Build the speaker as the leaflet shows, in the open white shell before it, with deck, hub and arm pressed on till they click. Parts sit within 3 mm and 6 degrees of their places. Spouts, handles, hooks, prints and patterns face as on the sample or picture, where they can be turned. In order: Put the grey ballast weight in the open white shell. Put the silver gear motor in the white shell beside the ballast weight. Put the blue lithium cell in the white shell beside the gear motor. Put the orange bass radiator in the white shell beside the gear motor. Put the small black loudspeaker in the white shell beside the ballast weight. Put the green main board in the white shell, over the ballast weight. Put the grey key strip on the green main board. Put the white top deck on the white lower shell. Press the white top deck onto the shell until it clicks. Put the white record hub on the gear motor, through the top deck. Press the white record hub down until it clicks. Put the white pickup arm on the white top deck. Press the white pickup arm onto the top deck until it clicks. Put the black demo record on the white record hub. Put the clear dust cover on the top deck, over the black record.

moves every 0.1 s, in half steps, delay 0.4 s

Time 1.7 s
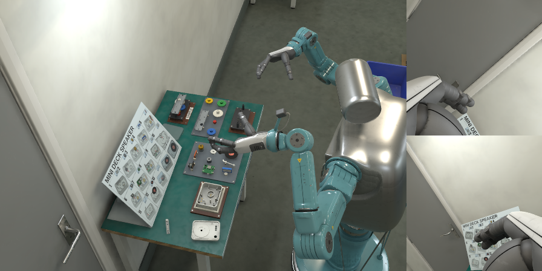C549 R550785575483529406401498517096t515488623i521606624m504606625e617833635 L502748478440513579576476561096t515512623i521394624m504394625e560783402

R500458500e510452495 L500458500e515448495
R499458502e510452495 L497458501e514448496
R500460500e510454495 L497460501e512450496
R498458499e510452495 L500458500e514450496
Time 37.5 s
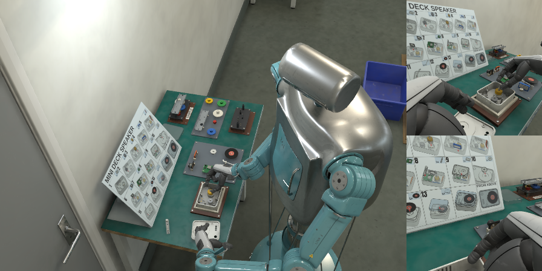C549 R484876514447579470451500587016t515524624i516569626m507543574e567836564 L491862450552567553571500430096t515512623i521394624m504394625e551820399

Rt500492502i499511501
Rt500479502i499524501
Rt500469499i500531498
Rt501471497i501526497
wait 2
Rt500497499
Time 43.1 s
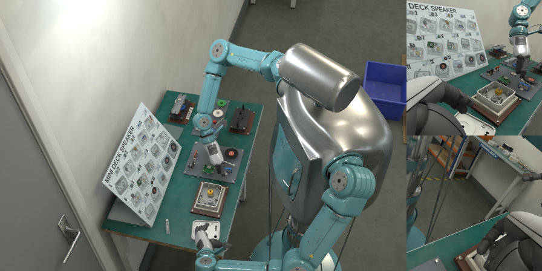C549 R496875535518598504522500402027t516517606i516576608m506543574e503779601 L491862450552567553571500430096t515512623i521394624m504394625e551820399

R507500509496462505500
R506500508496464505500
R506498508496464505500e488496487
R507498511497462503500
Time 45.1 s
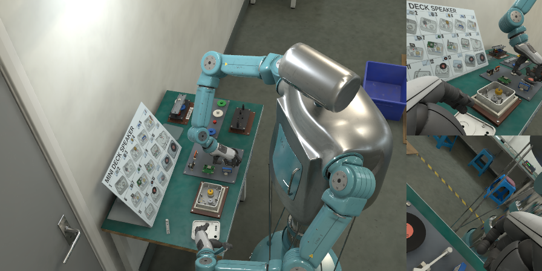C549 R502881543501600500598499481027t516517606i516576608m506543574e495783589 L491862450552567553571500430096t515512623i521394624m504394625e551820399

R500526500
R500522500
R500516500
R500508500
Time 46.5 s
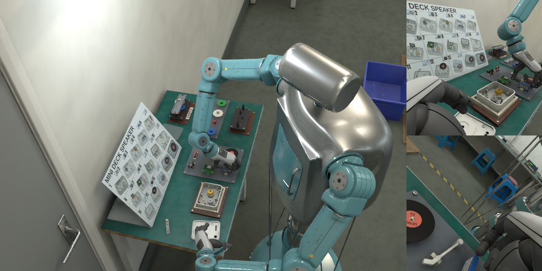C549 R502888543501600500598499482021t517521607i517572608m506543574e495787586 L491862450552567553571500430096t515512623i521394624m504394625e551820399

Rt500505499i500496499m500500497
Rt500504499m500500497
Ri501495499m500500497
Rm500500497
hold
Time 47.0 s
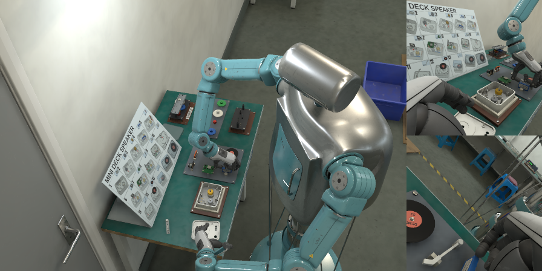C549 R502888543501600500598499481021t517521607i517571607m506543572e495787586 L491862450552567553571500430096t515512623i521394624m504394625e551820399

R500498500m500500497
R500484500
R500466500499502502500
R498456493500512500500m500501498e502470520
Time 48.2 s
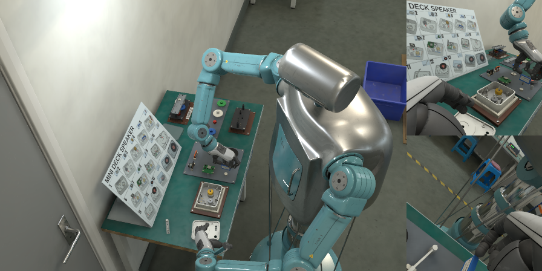C549 R500878539500600500591500459021t517521607i517571608m507544565e496781592 L491862450552567553571500430096t515512623i521394624m504394625e551820399

R492494476500538500500
R494494476500538500500e504492508
R494494476500536500500e501490504
R492494474500536500500e501492504
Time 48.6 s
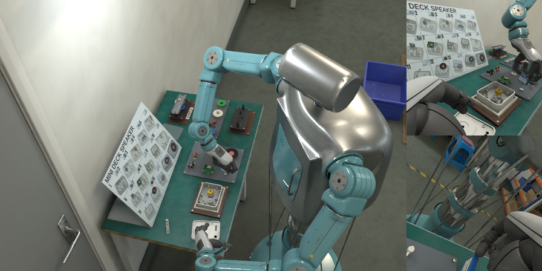C549 R499877534501600500579499438021t517521607i517571608m507544565e497781594 L491862450552567553571500430096t515512623i521394624m504394625e551820399

R492494474497536501500e502494505
R494494476497536501500
R494494476500538500500
R492494476502538501500e498496499
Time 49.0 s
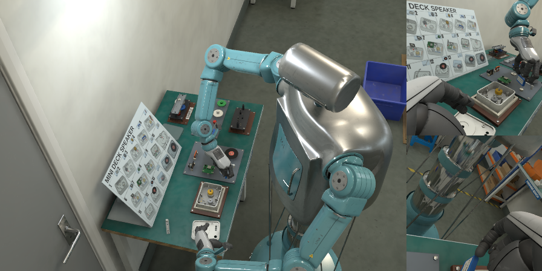C549 R497876528501600500559499419021t517521607i517571608m507544565e498780595 L491862450552567553571500430096t515512623i521394624m504394625e551820399

R492494476500536500500e500500500
R494494475500536500500e500500500
R495492473500536500500e505508504
R495492473498538499500e521530514
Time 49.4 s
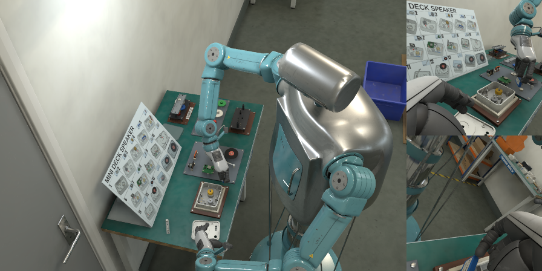C549 R496874523500600499531499405021t517521607i517571608m507544565e498778596 L491862450552567553571500430096t515512623i521394624m504394625e551820399

R494494476498538499500
R491496478500538500500
R491498478500536500500
R492514482500528500500
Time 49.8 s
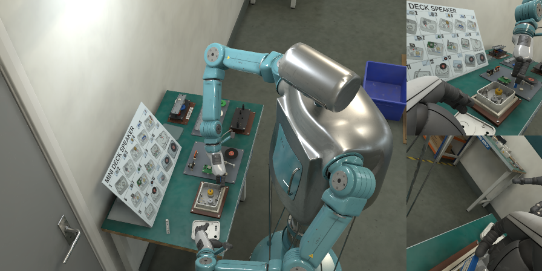C549 R494873518500600500509500400021t517521607i517571608m507544565e498779596 L491862450552567553571500430096t515512623i521394624m504394625e551820399

R495530490499518502500
R498530495
R500520500
R500508500500500500500
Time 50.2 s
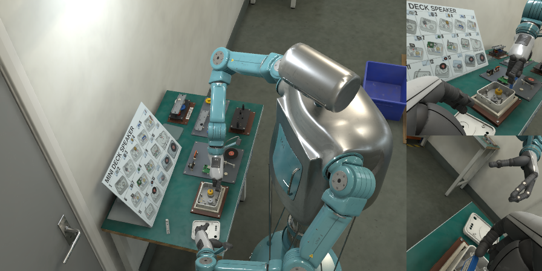C549 R493872512500600499482499402021t517521607i517571608m507544565e504788599 L491862450552567553571500430096t515512623i521394624m504394625e551820399

hold
R500500500
hold
hold
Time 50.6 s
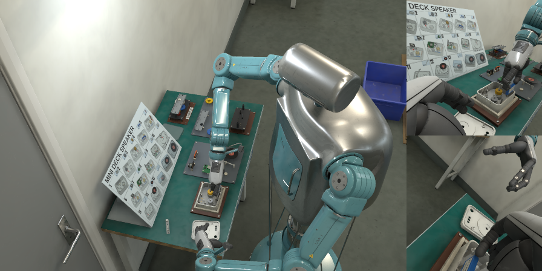C549 R492877511500600499474499403021t517521607i517571608m507544565e506794597 L491862450552567553571500430096t515512623i521394624m504394625e551820399

R500504500499500497500
R500510500498502493500
R500514500
R500516500
R504518499
R503516499
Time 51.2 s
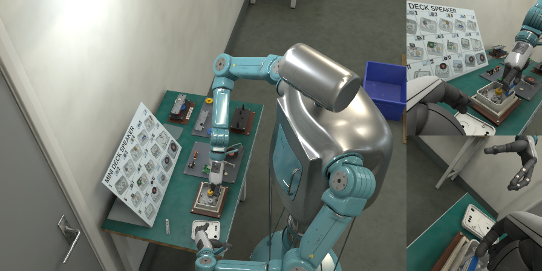C549 R492878511500600499474499403021t517521607i517571608m507544565e506794597 L491862450552567553571500430096t515512623i521394624m504394625e551820399

R500516500
R500516500
R500510500
hold
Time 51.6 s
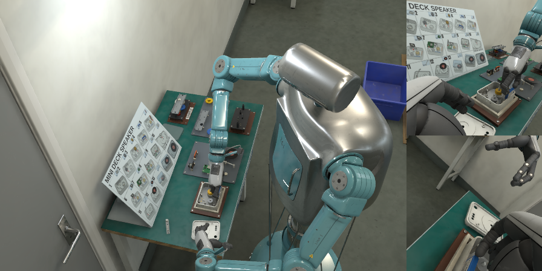C549 R493882511503600498473499404021t517521607i517571608m507544565e506796596 L491862450552567553571500430096t515512623i521394624m504394625e551820399

hold
Rt499502499i500497499
Rt500499500i500499500
Ri500501500
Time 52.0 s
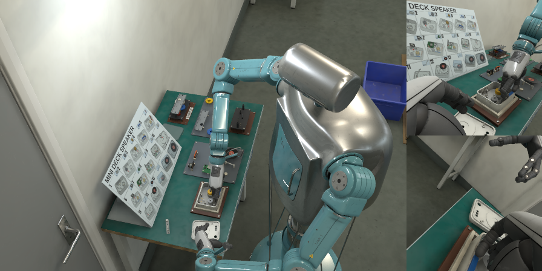C549 R493884511503600498473499404021t517521607i517571608m507544565e506797595 L491862450552567553571500430096t515512623i521394624m504394625e551820399

Rt500498500i500502500
Rt500497500i500504500m500500501
Rt500498500m500499505
Rm500500506
Rm500500506
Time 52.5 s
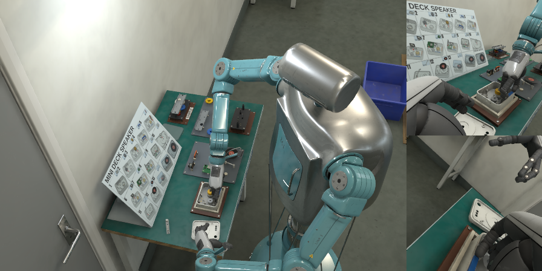C549 R493884511503600498473499404022t517520607i517571608m507544565e506797595 L491862450552567553571500430096t515512623i521394624m504394625e551820399

Rt500501500m500500505
hold
hold
R500484500m500500501
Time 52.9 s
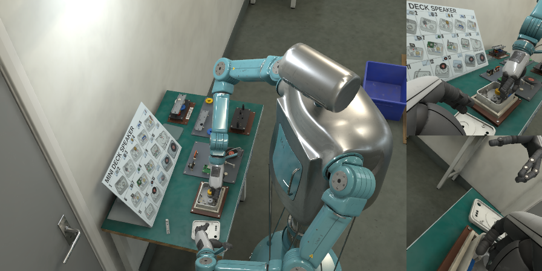C549 R493884511503600498473499404026t517518607i517575608m507544569e506797595 L491862450552567553571500430096t515512623i521394624m504394625e551820399

R500468500
R500462500
R500466500
R500478500
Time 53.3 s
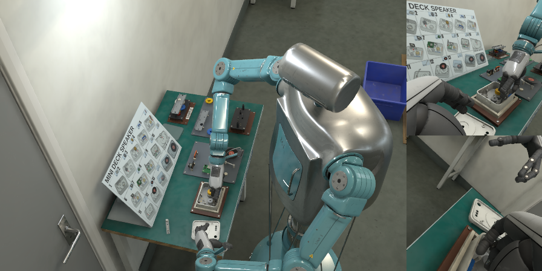C549 R493884511503600498473499404025t517519607i517575608m506544573e506797595 L491862450552567553571500430096t515512623i521394624m504394625e551820399

hold
hold
hold
Rt500499501i499501502
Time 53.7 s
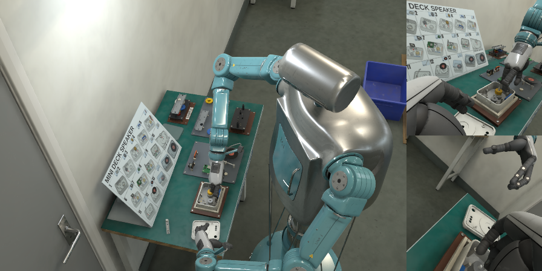C549 R492876511503600498473499404025t517519607i517575608m506544574e506793597 L491862450552567553571500430096t515512623i521394624m504394625e551820399

Rt501495508i498507510
Rt503485515i498519516
Rt499475515i499524513
Rt499475509i501519506
Rt499484502i501512500
Rt498492499
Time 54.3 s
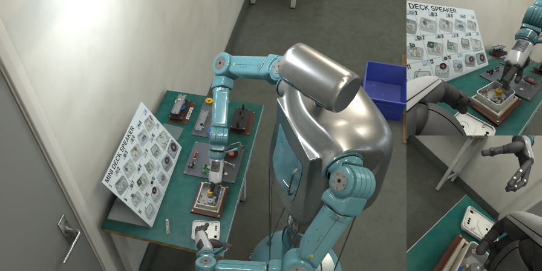C549 R493876511503600498473499404030t517516611i515580615m506544574e506793598 L491862450552567553571500430096t515512623i521394624m504394625e551820399

hold
hold
R492498516499500497500t500510501i500495501
R484498533498500495500t500517502i500489502
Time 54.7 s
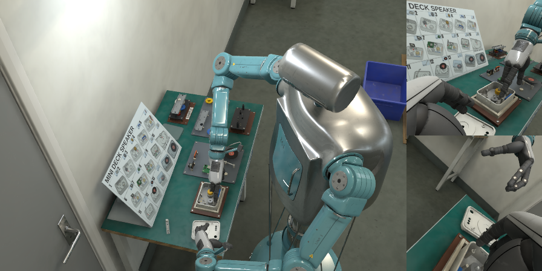C549 R493876511503600498473499404067t517491624i515603624m506544574e506793598 L491862450552567553571500430096t515512623i521394624m504394625e551820399

R478496545498500493500i500489501
R476494551499498491500t500512500i500487500e482444508
R474494555497498490500t500510500i500488500
R473496552499500491500t500511500i500488500
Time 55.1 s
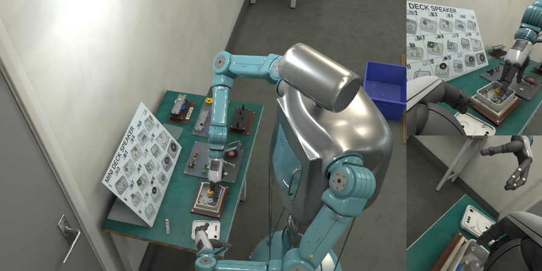C549 R491876513504600498473499404065t515493624i515603625m506544574e506792598 L491862450552567553571500430096t515512623i521394624m504394625e551820399

R475498546501502492500t500505500i500489500
R479496541498502493500t500503500i500495500
R481496540498500493500t500502500i500496500
R479496546498498493500
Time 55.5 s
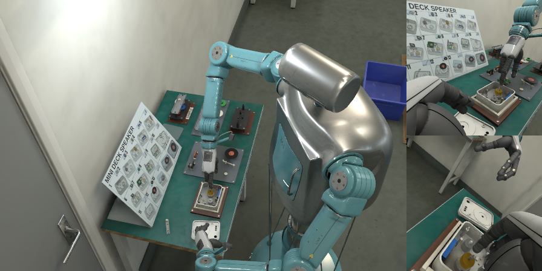C549 R487875524510599496474499403041t515509625i515586625m506544574e503781600 L491862450552567553571500430096t515512623i521394624m504394625e551820399

R468494565498498489500t500503500
R457492586497500484500t500504499i500495499
R452492598495500483500t501515497i501484497m500500498
R452494598495500485500t500501500i500501500m500500501
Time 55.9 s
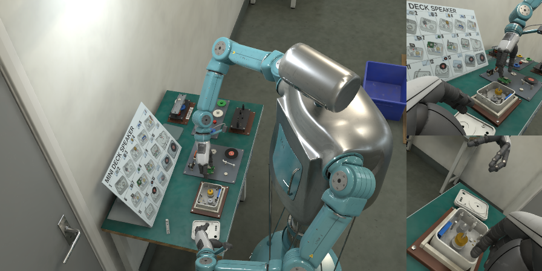C549 R482874534516599495474499404031t515514625i515578625m506544574e507779605 L491862450552567553571500430096t515512623i521394624m504394625e551820399

R456500588496500486500t500497500m500500501
R462510576498498487500e477518475
R476524549499498491500
R488532521
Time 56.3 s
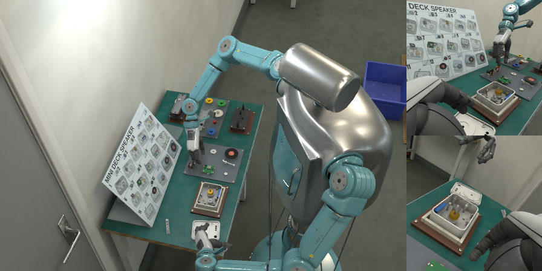C549 R474873551525596493473500404018t516523623i516569624m507544573e511781607 L491862450552567553571500430096t515512623i521394624m504394625e551820399

R498524506 L500500500
hold
hold
hold
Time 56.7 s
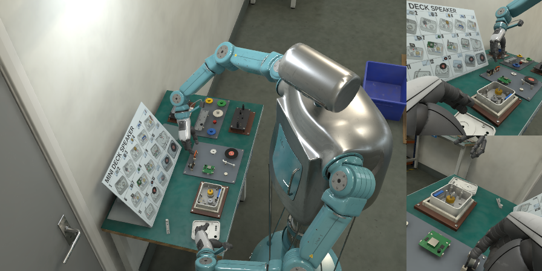C549 R467876565533594490474499403029t515517624i515577625m506544574e507787602 L491862450552567553571500430096t515512623i521394624m504394625e551820399

R500510500
R499520502500502500500
R500526500e502526488
R500526500e504528489
R500524500e502522488
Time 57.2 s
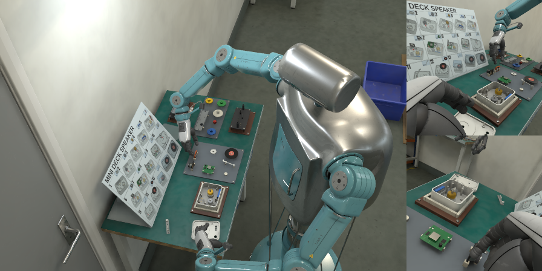C549 R467878565533594491474500403029t515517624i515578625m506544574e507787602 L491862450552567553571500430096t515512623i521394624m504394625e551820399

R500518500e501516490
hold
R500502500
hold
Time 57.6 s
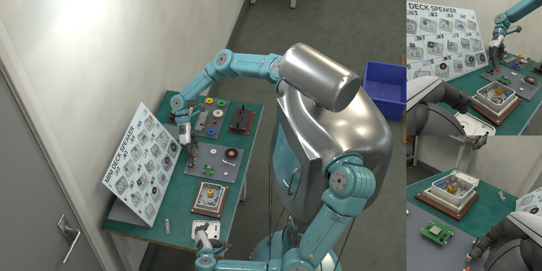C549 R467883565533594491473500404029t515517624i515578625m506544574e507793599 L491862450552567553571500430096t515512623i521394624m504394625e551820399

hold
Rt500503500i500498500
Rt500505500i500496500
Ri500496500
Rt500504500i500496500
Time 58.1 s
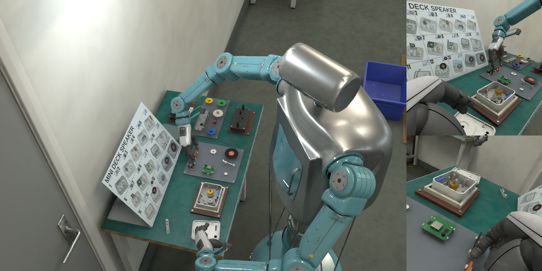C549 R467885565533594491474500404029t515517624i515577625m506544574e507794598 L491862450552567553571500430096t515512623i521394624m504394625e551820399

Rt500503500i500496500
Rt500503500i500496500
Ri500496500
Rt500503500i500496500
Rt499500500i499500500
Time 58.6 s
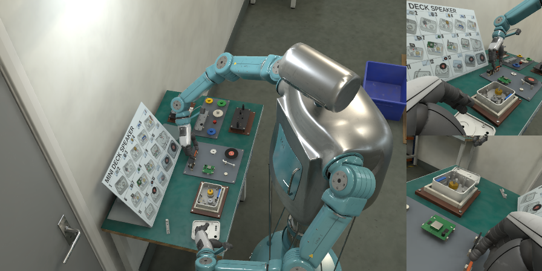C549 R467885565533594491473500404021t516522624i515573625m506544574e507794598 L491862450552567553571500430096t515512623i521394624m504394625e551820399

Rt500504499i500496499m500500499
Rt500508498i501493498m500500497
Rt501510498i502490498
Ri501491498m500500497
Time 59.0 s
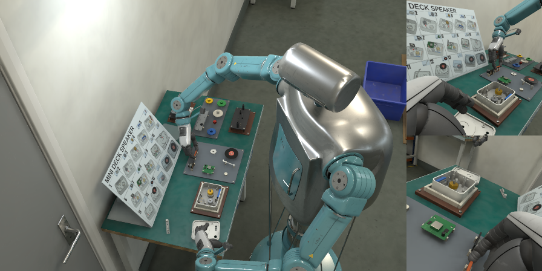C549 R467885565533594491473500404018t516523624i515570625m507544574e507794598 L491862450552567553571500430096t515512623i521394624m504394625e551820399

Ri501491498m500500497
Rm500500497
Rm500500497
hold
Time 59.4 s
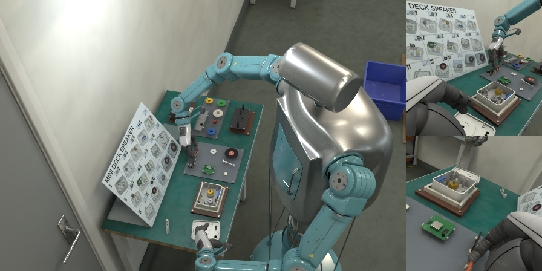C549 R467885565533594491473500404017t515524624i516569625m507544572e507794598 L491862450552567553571500430096t515512623i521394624m504394625e551820399

Rm500500497
Re508508503
Re514516503
Rm500500497e516520502
Re516520502
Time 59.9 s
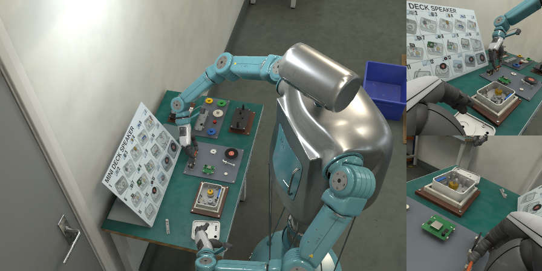C549 R467885565533594491473500404017t515524624i516569625m507544567e507794598 L491862450552567553571500430096t515512623i521394624m504394625e551820399

Re517522500
Rm500501499e516522497
Re516522497
Re517524495
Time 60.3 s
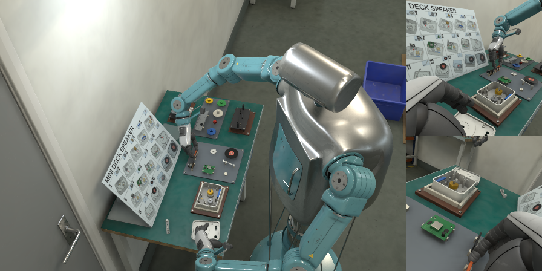C549 R467885565533594491473500404017t515524624i516569625m507544564e510798598 L491862450552567553571500430096t515512623i521394624m504394625e551820399

Re515524493
Re514524490
Re514526490
Re515528488
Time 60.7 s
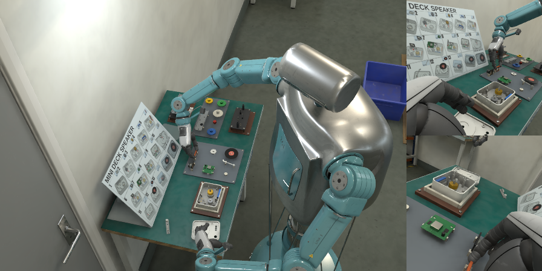C549 R467885565533594491473500404017t515524624i516569625m507545563e513801598 L491862450552567553571500430096t515512623i521394624m504394625e551820399

R500498500e515524488
R501482498e514508503
R501462498500502500500
R503448492502510501500
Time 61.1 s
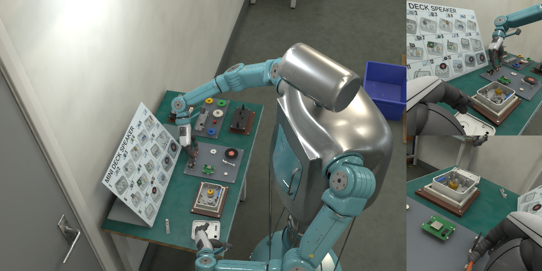C549 R467885565533594491473500404017t515524624i516569625m507545563e516807596 L491862450552567553571500430096t515512623i521394624m504394625e551820399

R509448482500520500500
R514464471500530500500
R517484466500536500500
R517494464498538499500
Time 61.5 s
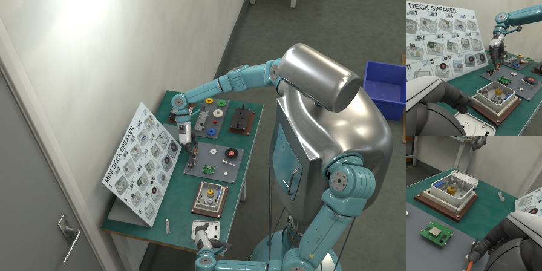C549 R467878564532594490470500404017t515524624i516569625m507545563e521807599 L491862450552567553571500430096t515512623i521394624m504394625e551820399

R517496466498540499500
R517496464500540500500
R517494464500540500500
R517494464500540500500
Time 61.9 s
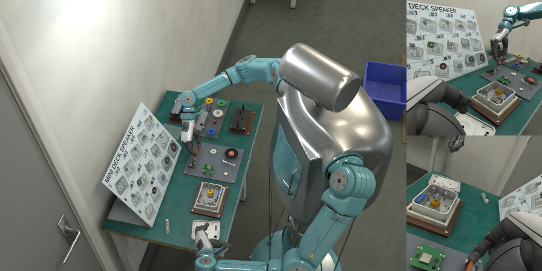C549 R470873558530594484451501413017t515524624i516569625m507545563e528804606 L491862450552567553571500430096t515512623i521394624m504394625e551820399

R517496464498538499500
R520496462497538501500
R520494462497540501500
R519494460498540499500
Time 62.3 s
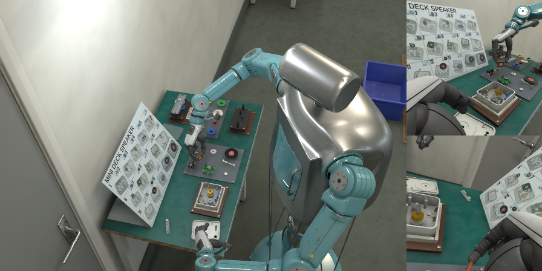C549 R473872550524594477428501430017t515524624i516569625m507545563e535801611 L491862450552567553571500430096t515512623i521394624m504394625e551820399

R518496462500540500500
R517496464500540500500
R517494466500540500500
R515494463502540501500
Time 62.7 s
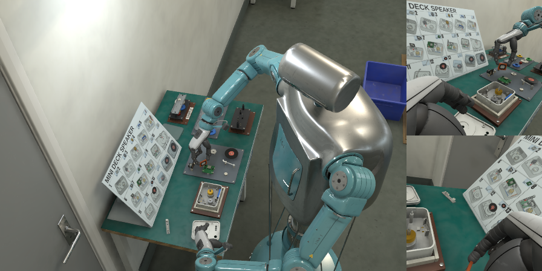C549 R477871542516594470412500453017t515524624i516569625m507545563e540799614 L491862450552567553571500430096t515512623i521394624m504394625e551820399

R515496463502540501500
R518496462502538501500
R518494462500538500500
R518494462500538500500
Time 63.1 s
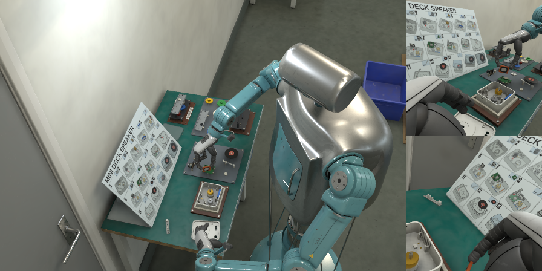C549 R480869534507594466402500480017t515524624i516569625m507545563e553813606 L491862450552567553571500430096t515512623i521394624m504394625e551820399

R517500464502538501500
R514516473502528501500
R509532482500518500500
R503534492
